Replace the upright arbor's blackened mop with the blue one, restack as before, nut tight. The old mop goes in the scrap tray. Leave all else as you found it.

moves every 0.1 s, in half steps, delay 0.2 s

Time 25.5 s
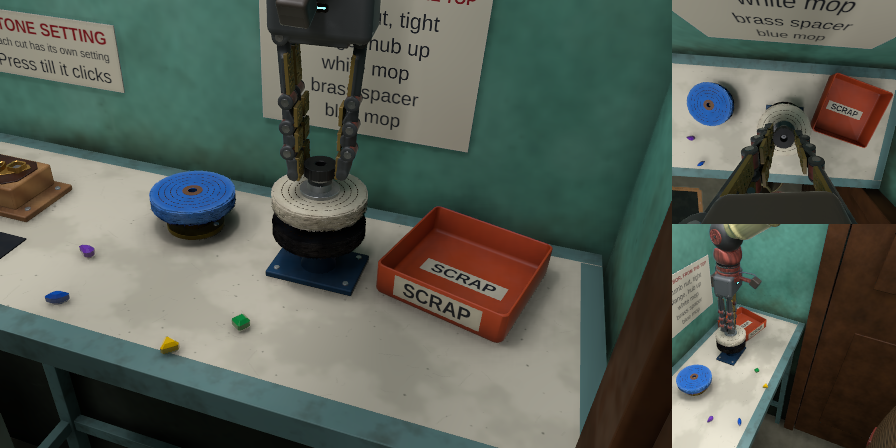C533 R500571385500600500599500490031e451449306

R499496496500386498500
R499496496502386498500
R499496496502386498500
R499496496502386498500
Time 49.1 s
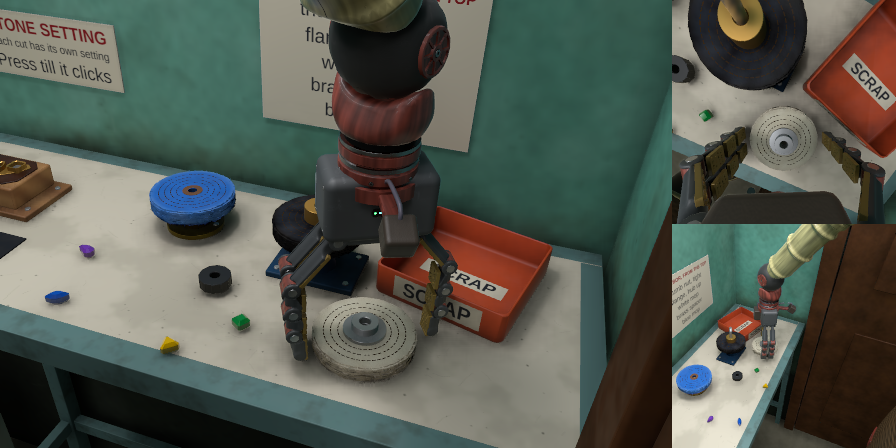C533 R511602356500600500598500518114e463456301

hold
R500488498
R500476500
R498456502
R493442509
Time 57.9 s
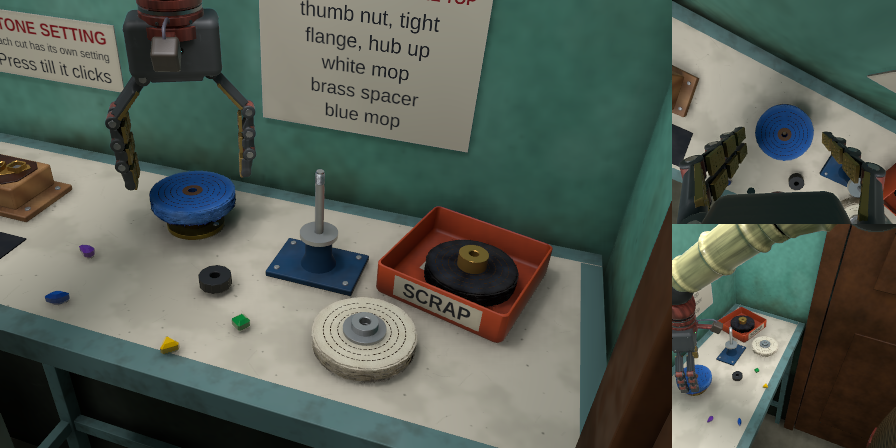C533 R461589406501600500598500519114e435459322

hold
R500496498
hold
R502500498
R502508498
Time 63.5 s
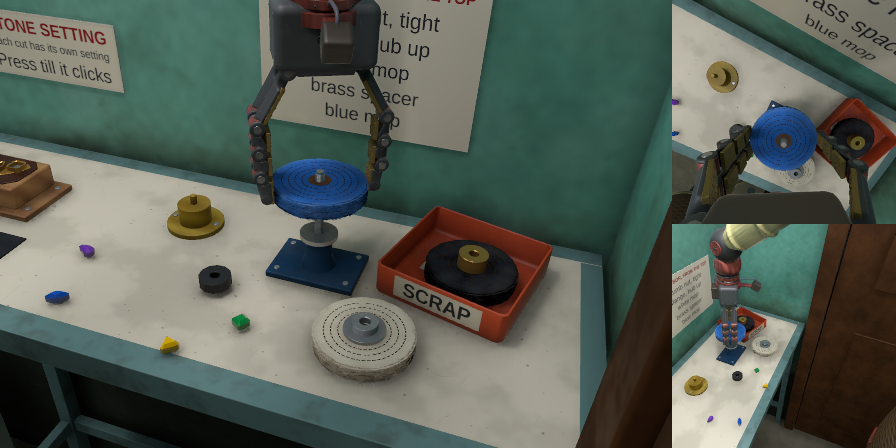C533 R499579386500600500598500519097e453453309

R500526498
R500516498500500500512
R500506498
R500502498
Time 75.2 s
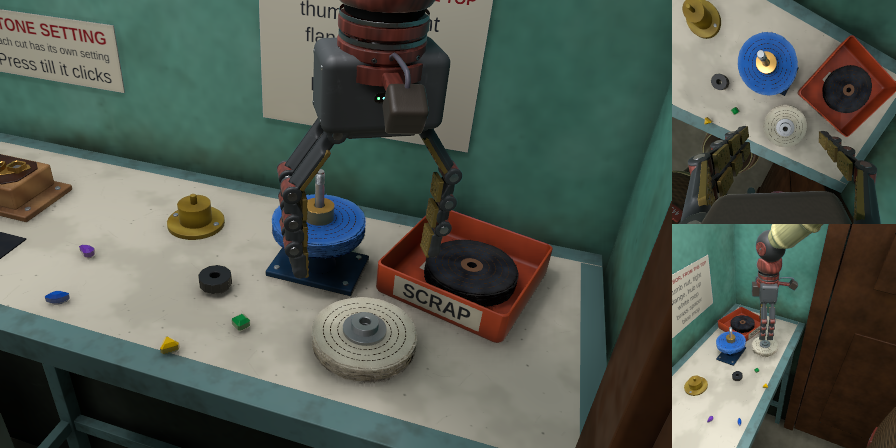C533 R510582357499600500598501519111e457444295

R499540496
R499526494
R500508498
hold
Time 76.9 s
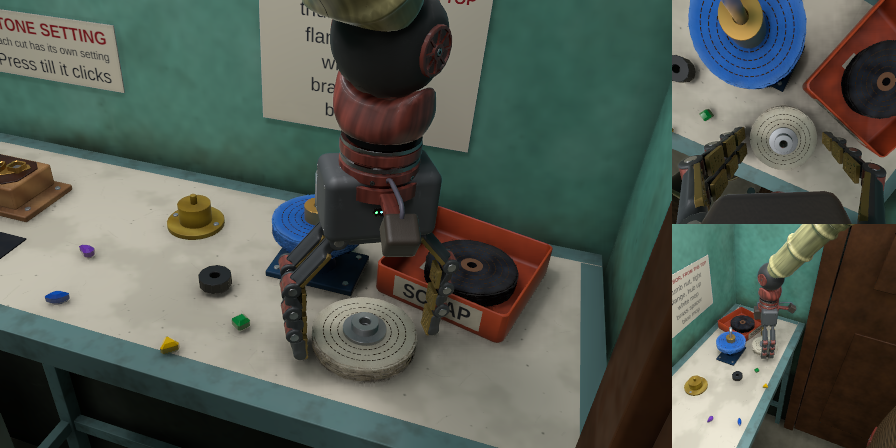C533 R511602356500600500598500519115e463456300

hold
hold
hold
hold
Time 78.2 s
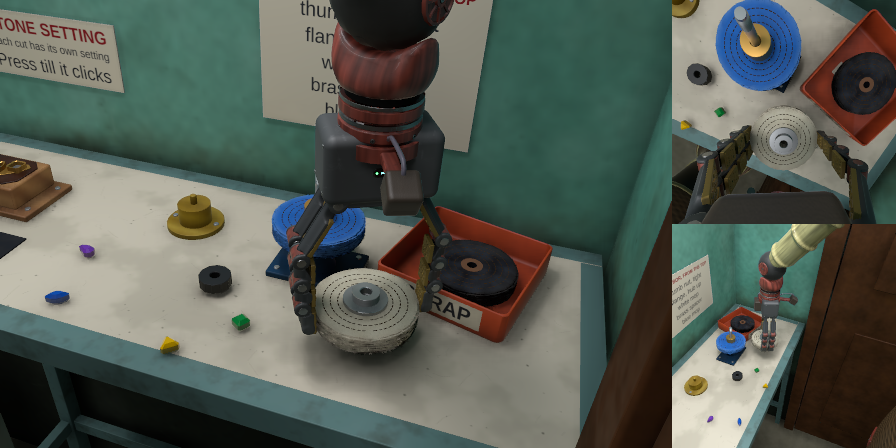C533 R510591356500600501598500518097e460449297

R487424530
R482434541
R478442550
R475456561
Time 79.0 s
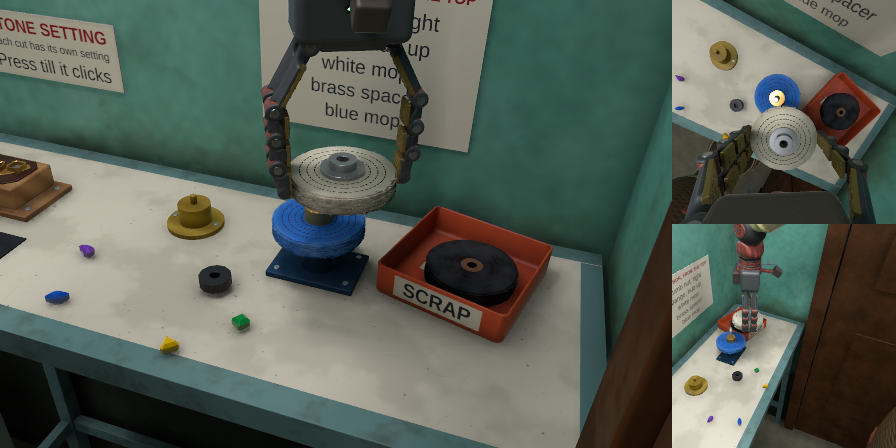C533 R504567373500600500598500518097e452443299

R485508533
R492512515
R499510504
hold
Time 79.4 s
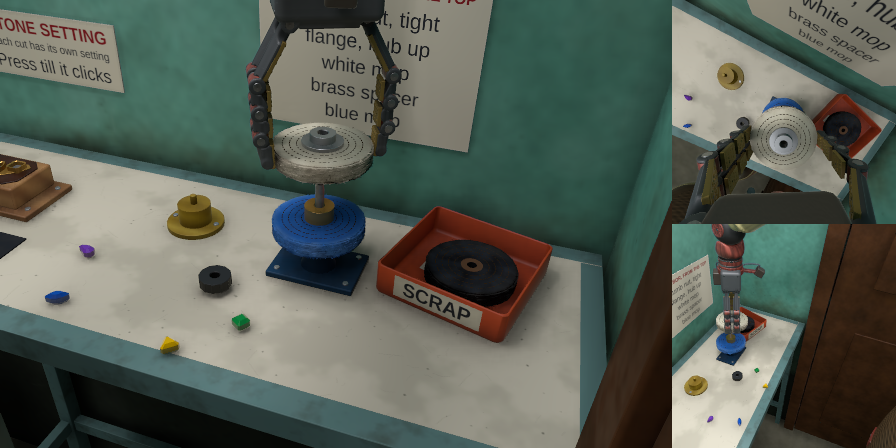C533 R500567384500600500598500518097e451447305

R499500496
hold
hold
R499502496
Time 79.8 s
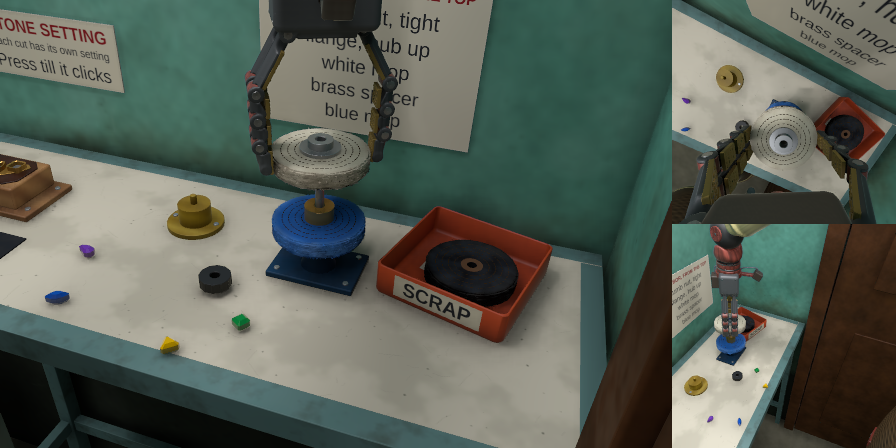C533 R499569385500600501598500518097e451448306

R501508496
R501512496
R502510498
hold
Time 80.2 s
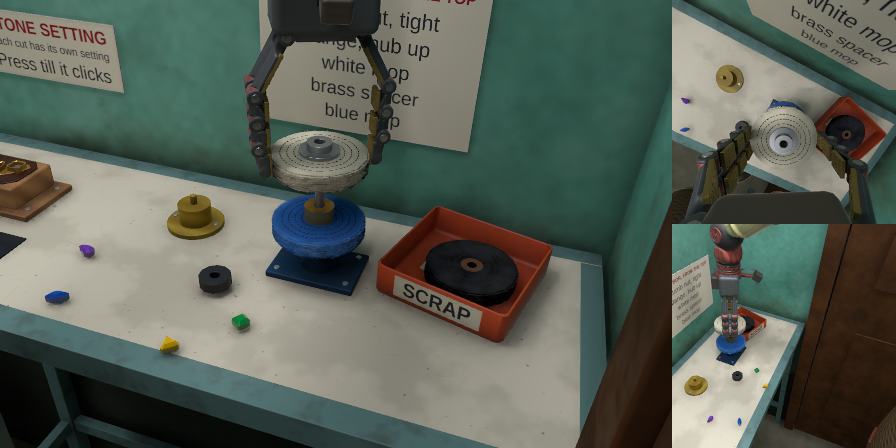C533 R499570385500600500598500518097e451448306

hold
hold
hold
hold
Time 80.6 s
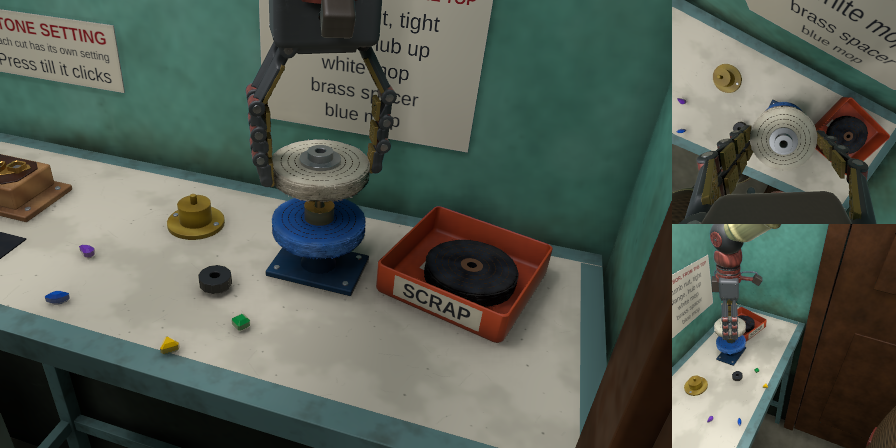C533 R499572385500600500598500518097e451449307

R500502498
R500510498
R499516496
R500518498
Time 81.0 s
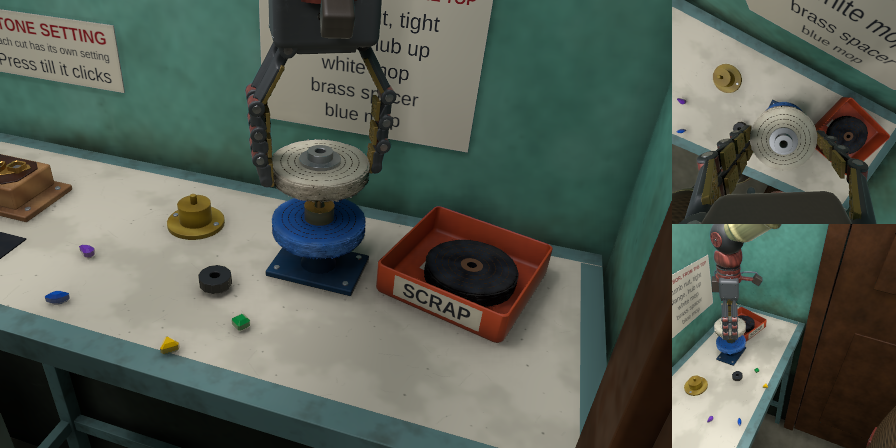C533 R499573385500600500598500518097e451450307

R500520498
R499522496
R499518496
R500516498500500500513
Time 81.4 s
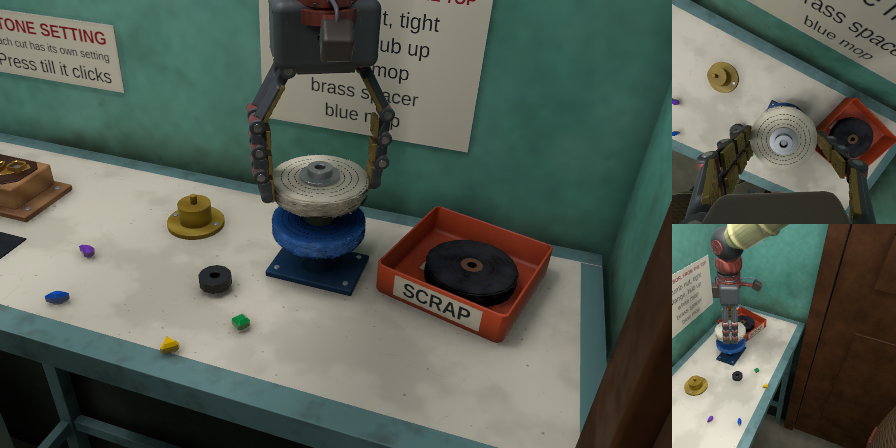C533 R499578385500600500598500518097e452452308

R500508498
R500502498
hold
hold
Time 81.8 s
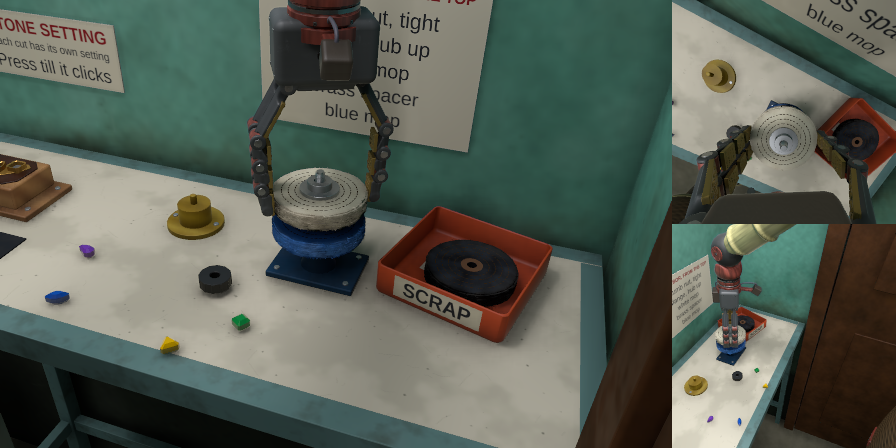C533 R499581385500600500598500518097e453454309

R499498496
hold
hold
hold
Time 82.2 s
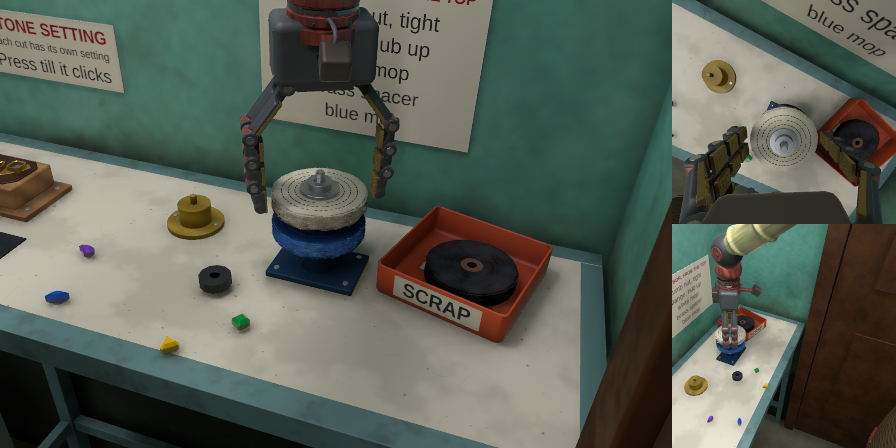C533 R499581385500600500598500518110e453454310

hold
R502488498500496500500
R500478498500490500500
R499458496500480500500
R493444493500472500500
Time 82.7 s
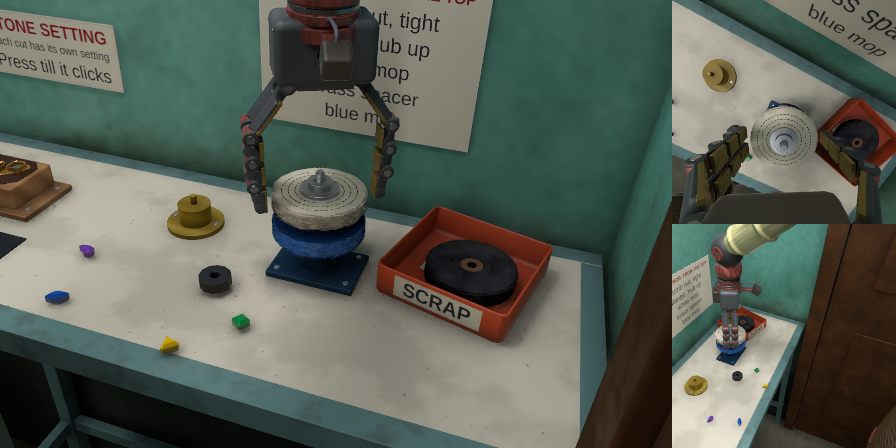C533 R499580385500600500598500520110e453454309

R480428489500468500500
R459424482500468500460
R437430476500468500460
R420448470500468500460
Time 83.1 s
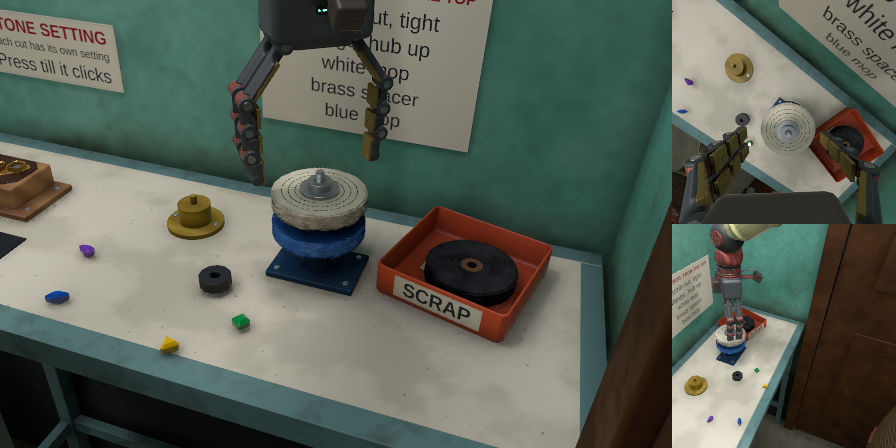C533 R497569384500600500592500539110e450448306

R422470470500468500500
R433488474498468500500
R448516480498468502460
R461540484498468502460
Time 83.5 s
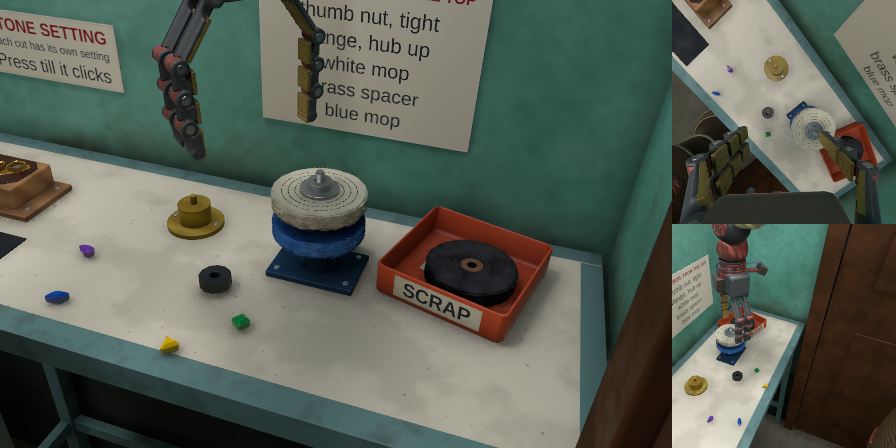C533 R482560379501600501581499559106e440437298

R471570484500468502460
R478588489500468500464
R484598490500468500500
R491596493500468500500
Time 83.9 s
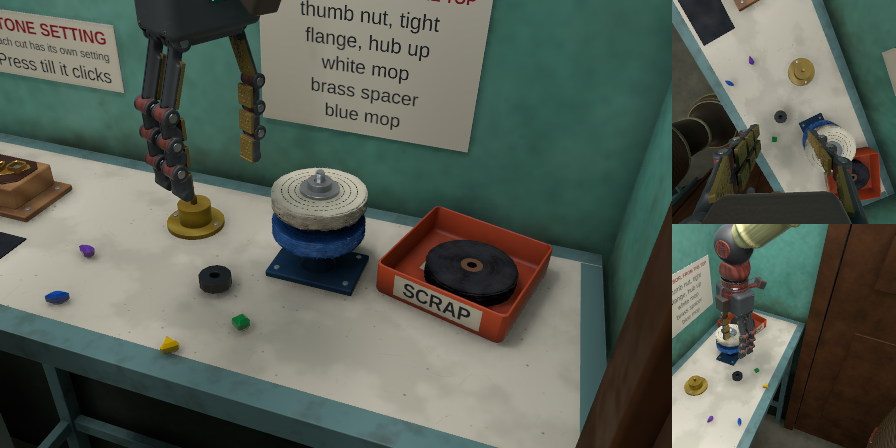C533 R474570376500600500565500576072e438437299

R497578496502468500500
R499562496502470500500
R499538496502478500500
R499524496500486500500
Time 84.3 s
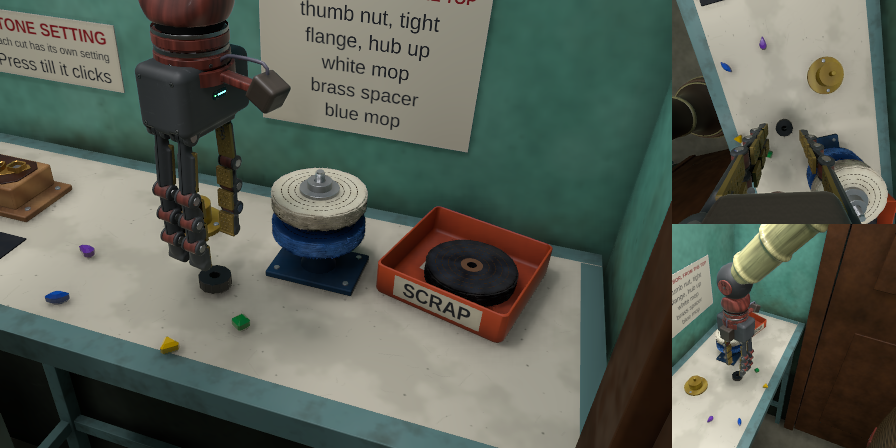C533 R472589376500600500546500589049e440446306

R500508498
hold
R500496498502500500500
R502496498
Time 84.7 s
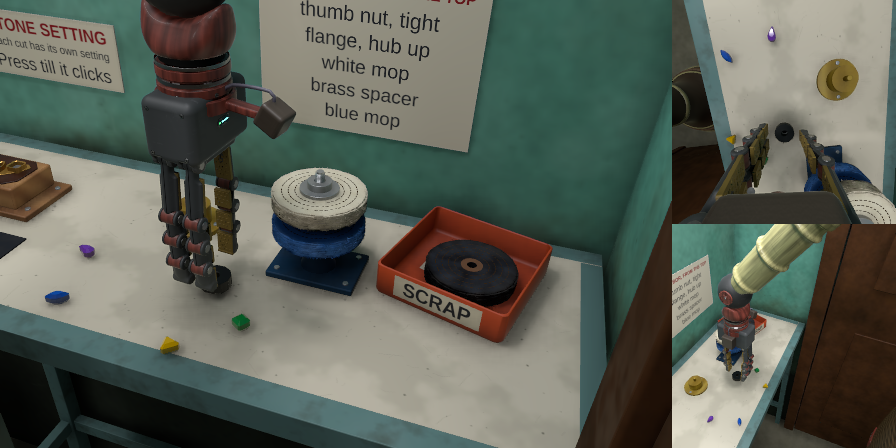C533 R472594376500600500538500592049e441450308

hold
R501500496
R500504498
R500510498
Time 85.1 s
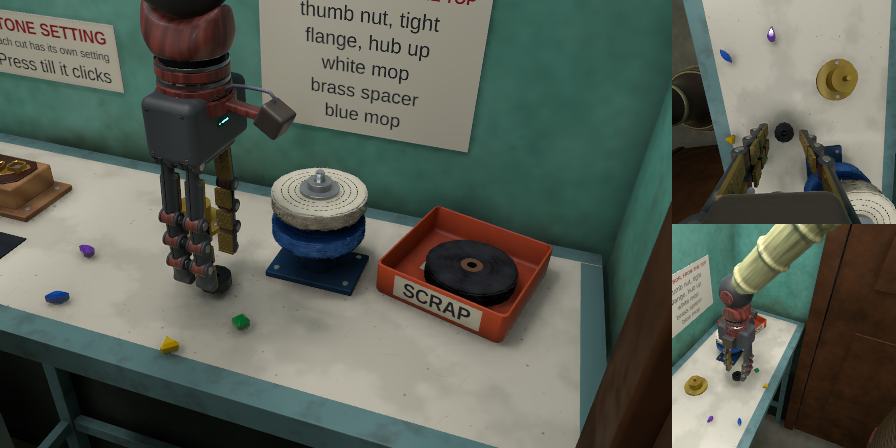C533 R472594376500600500538500592049e441449308

R502518500
R502520498
R502514498
R500506498500500500473
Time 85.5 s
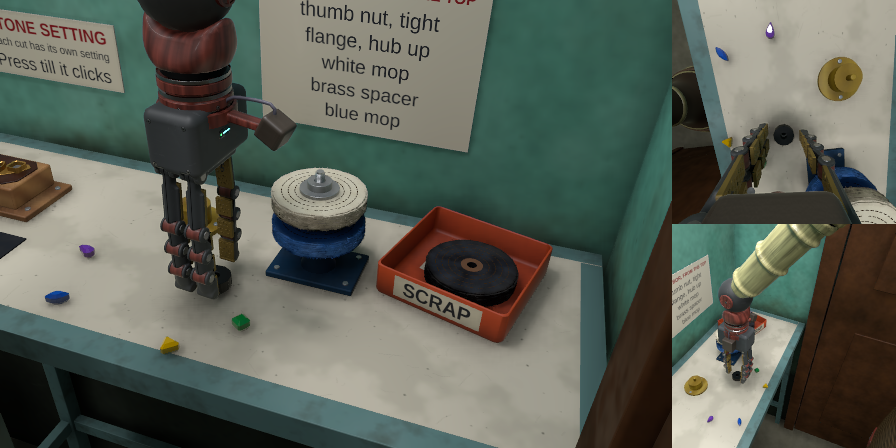C533 R472598376500600500538500592049e442451309

R500502498
hold
hold
hold
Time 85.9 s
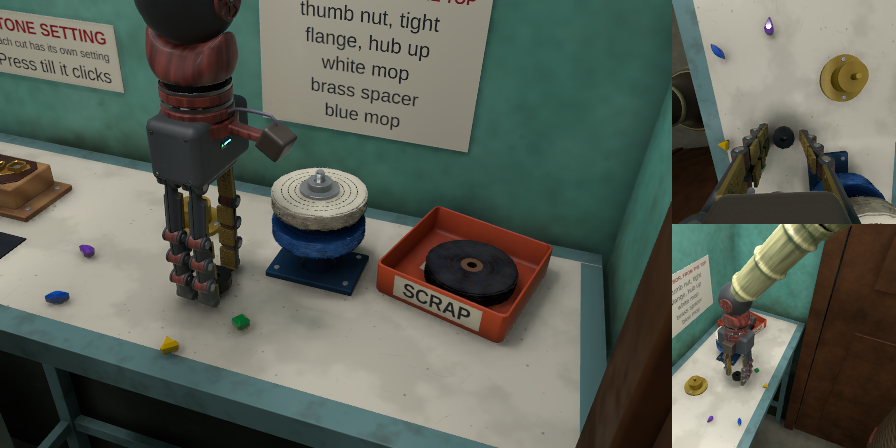C533 R472600376500600500538500592049e442453311

hold
hold
hold
hold
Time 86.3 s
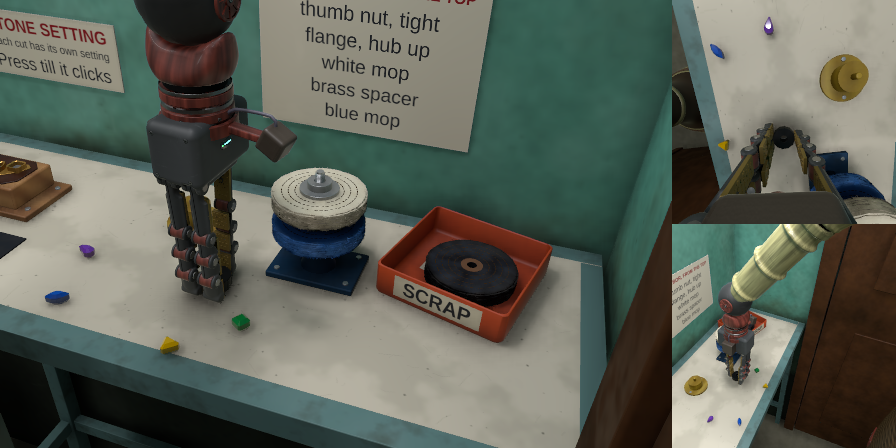C533 R472600376500600500538500592032e442453311

R502490498500492500500
R502480498500484500500
R502464498500470500500
R501448496500456500500
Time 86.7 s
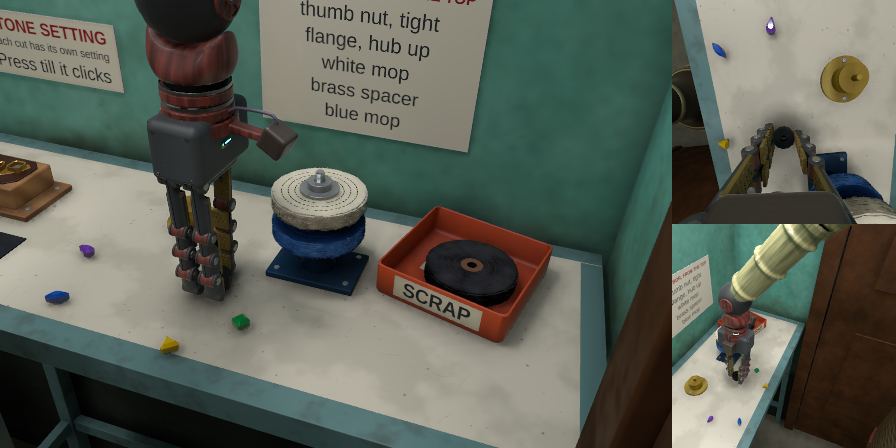C533 R472599376500600500535500594031e442453311

R508428499500450500500
R514414502500448500500
R525408506500448500500
R540408510500448500500
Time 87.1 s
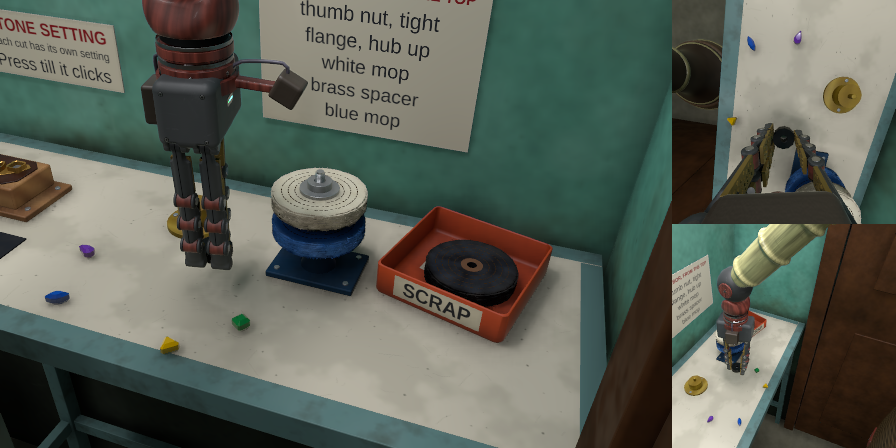C533 R473588376500600500506500600031e441448307

R560418519500450500500
R574432523500450500500
R579454524500448500500
R574468523500448498500
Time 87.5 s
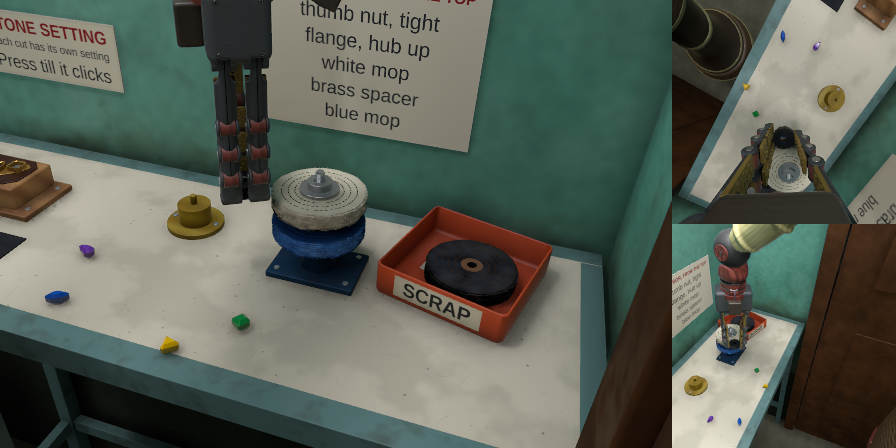C533 R483571379500600500470500595031e442442302

R560482519502448498500
R545490513502450498500
R527502504502462498500
R512508500502476500500
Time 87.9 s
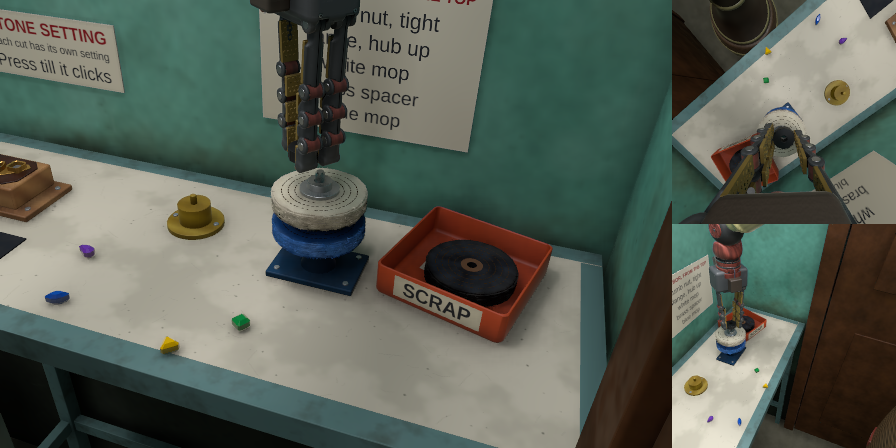C533 R497566384499600500438500578031e448445304

R502506498500488500500
R500500498500496500500
hold
hold
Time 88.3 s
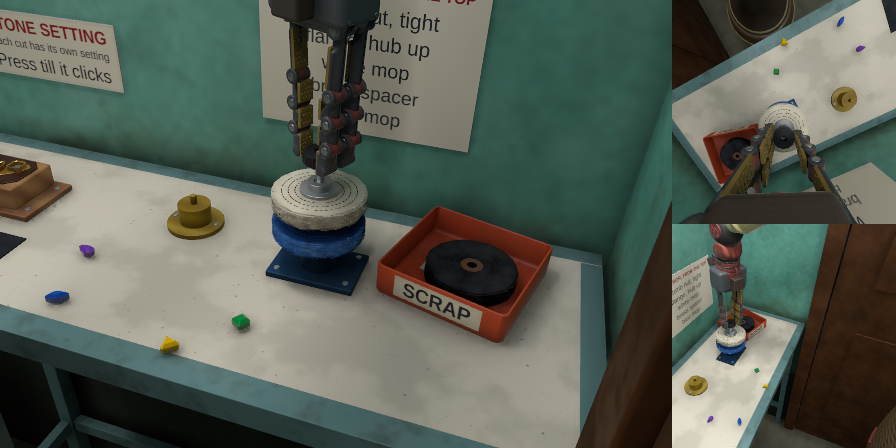C533 R499567385500600500426500568031e450448305

hold
R501500496
R501504496
R501508496
R499510496
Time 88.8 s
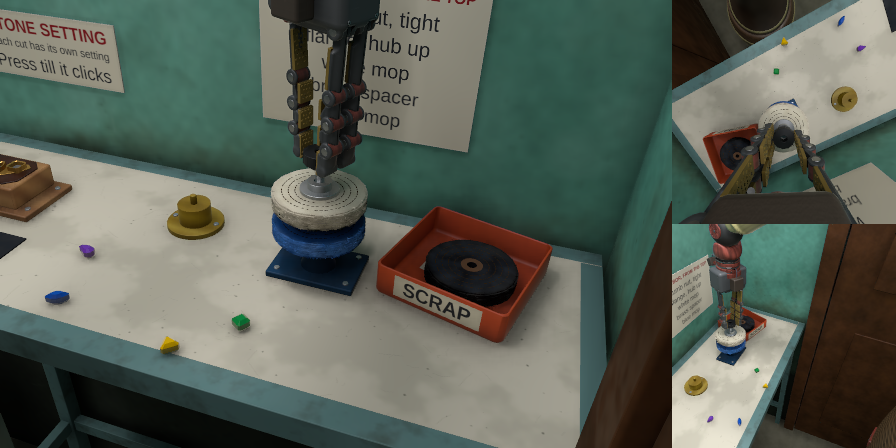C533 R499568385500600500426500568031e451448306

R499510496
R499508496
hold
hold
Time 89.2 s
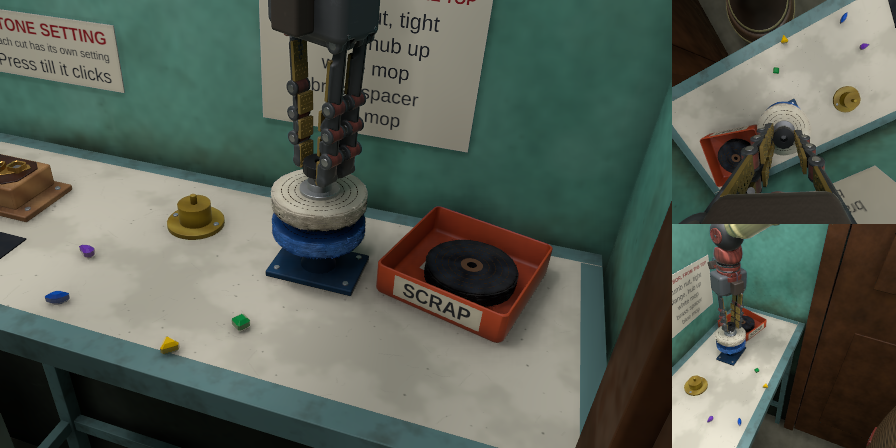C533 R499570385500600500426500568031e451449306

R499500496500546500500
R499500496500590500500
R500500498500616502500
R500500498500616502500
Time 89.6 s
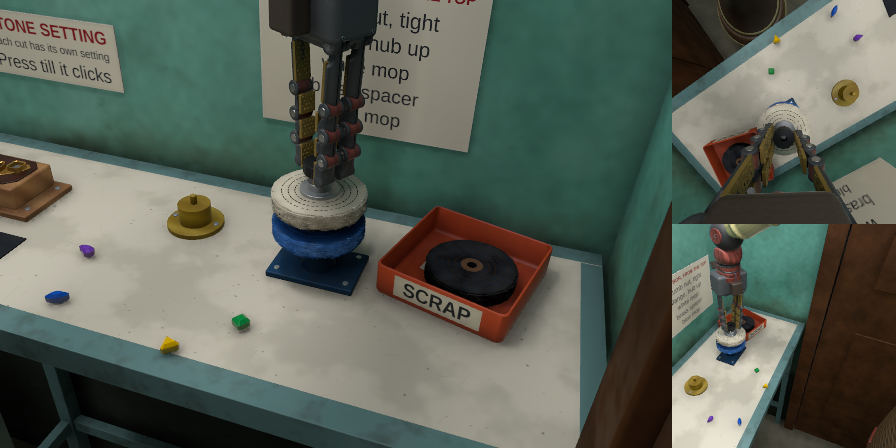C533 R499570385500600500441500581031e451449306

R500500498500618502500
R500500498500618502500
R500500498501618504500
R500500498501616504500
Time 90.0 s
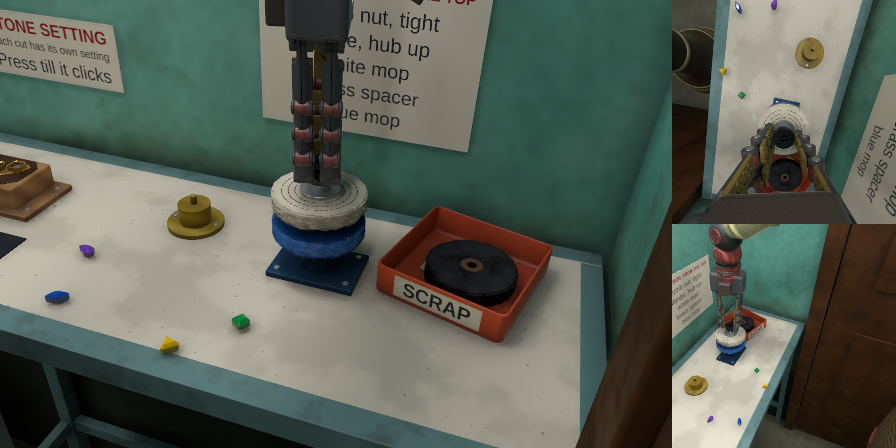C533 R499570385501600500518500598031e451449306

R500500498500618502500
R500500498500618502500
R500500498500618502500
R500500498500618502500
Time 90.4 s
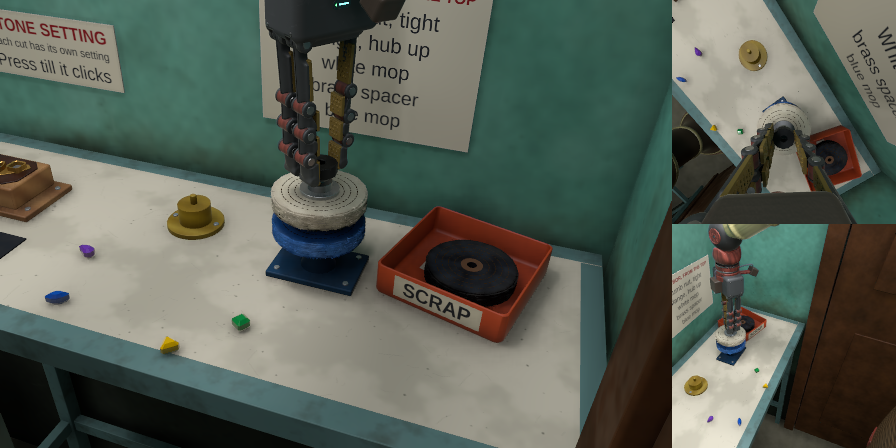C533 R499571385501600500584500554031e451449307

R500500498502618502500
R502500498503616504500
R502500498503616504500
R502500498503618504500
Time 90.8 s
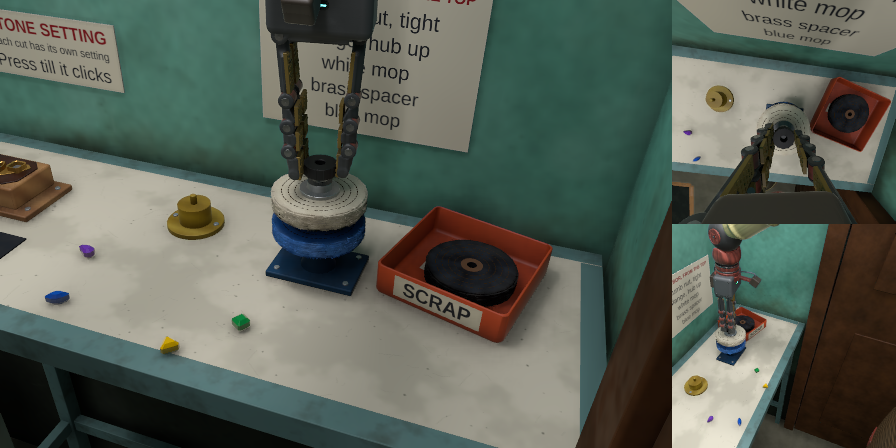C533 R500571385501600500597499476031e451449307

R502500498503618504500
R500500498503618504500
R499498496502618502500
R499498496502618502500
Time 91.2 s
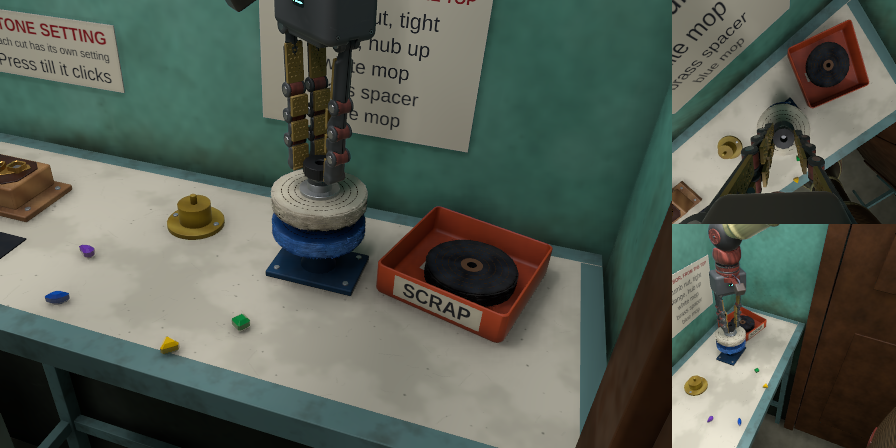C533 R500571385501600499549499413031e451450307

R499498496502618502500
R501498496502616502500
R501498496502616502500
R499498496502616502500
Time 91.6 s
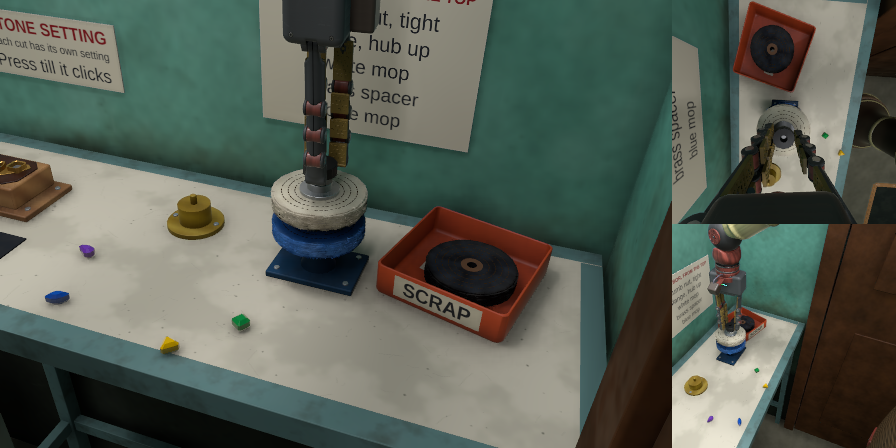C533 R500571385500600499469499405031e451450307

R499498496502618502500
R499498496502616500500
R499498496502616500500
R499498496500612500512
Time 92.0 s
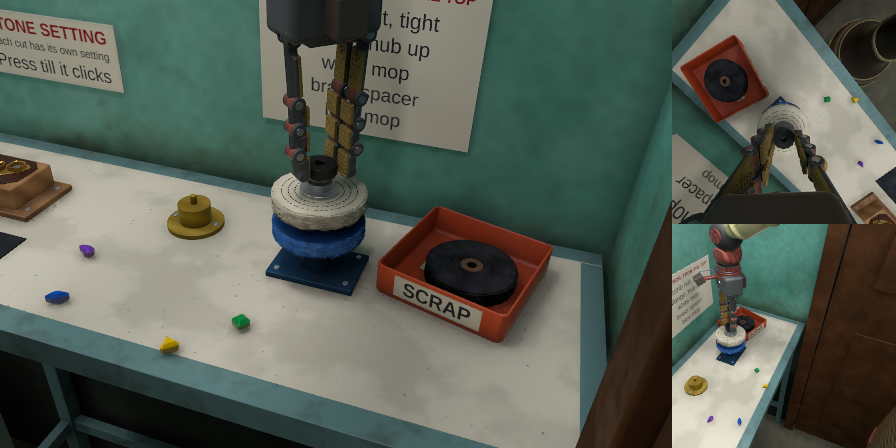C533 R499571385500600500410499457031e451449307

R499498496500590500500
R499498496500562500500
R499498496502532500500
Re506504513
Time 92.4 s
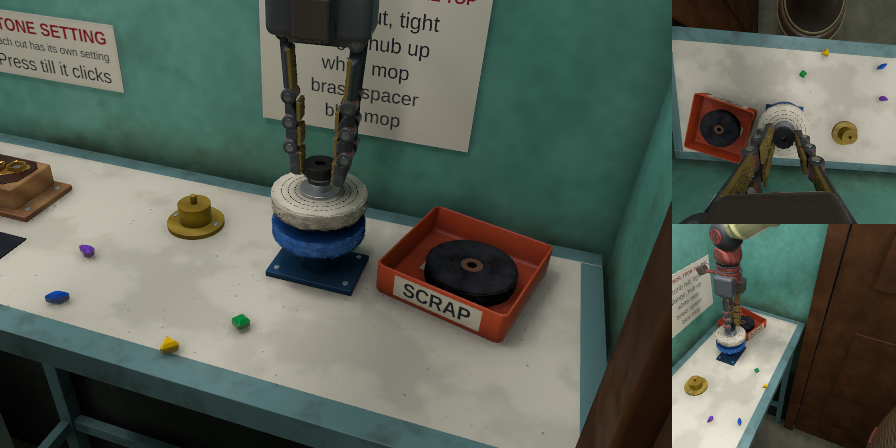C533 R499571385500600500403500525032e451449306

hold
hold
hold
hold
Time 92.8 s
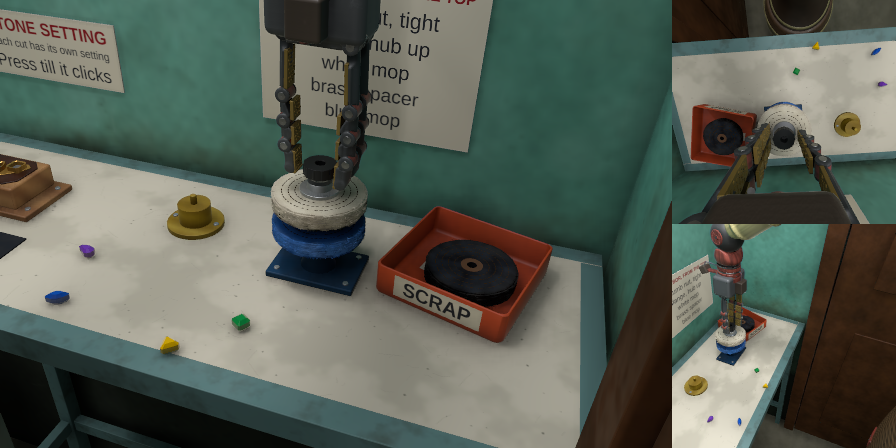C533 R499571385500600500406500534043e451448306

hold
R501496496500456500500
R502496498500410500500
R502496498500386500500
R500496498500384498500
R499496496500382498500
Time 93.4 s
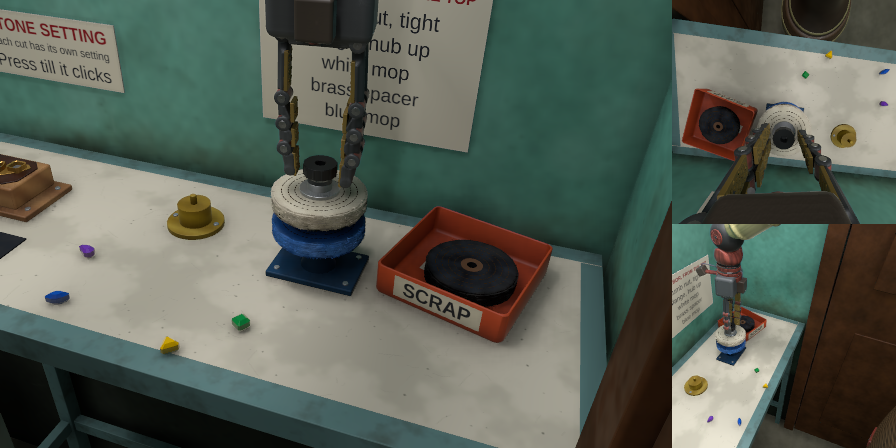C533 R499571385500600500400500505043e451449306

R499496496500382498500
R499496496500384500500
R500496498500384500500
R502498498502384500500
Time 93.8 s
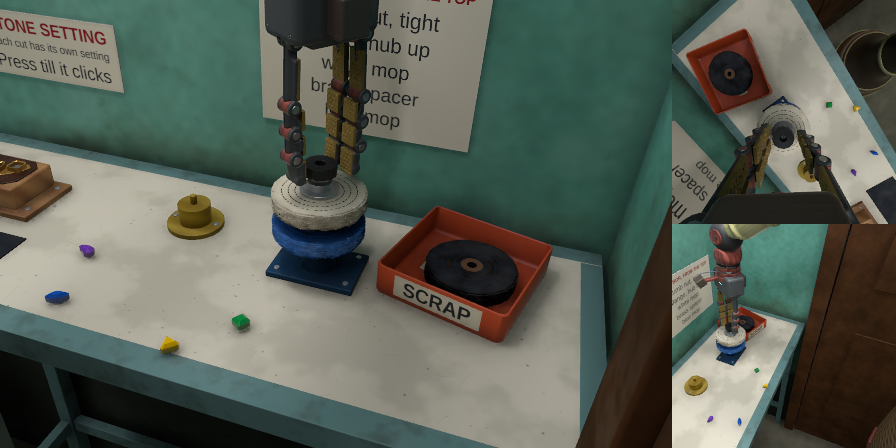C533 R499571385500600500428500430043e451449307

R502498498502384500500
R501496496500384498500
R499496496500384498500
R499496496500384498500
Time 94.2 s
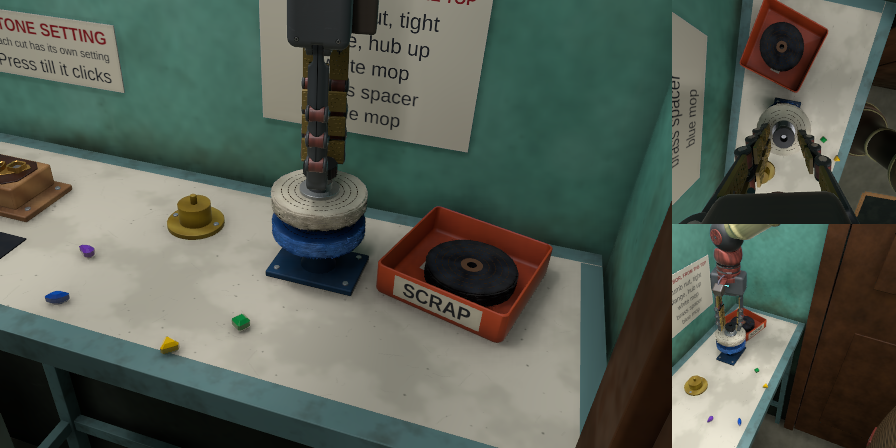C533 R499571385500600500501500400043e451449306

R500496498500384500500
R502496498500384500500
R502498498500384500500
R501498496502384498500
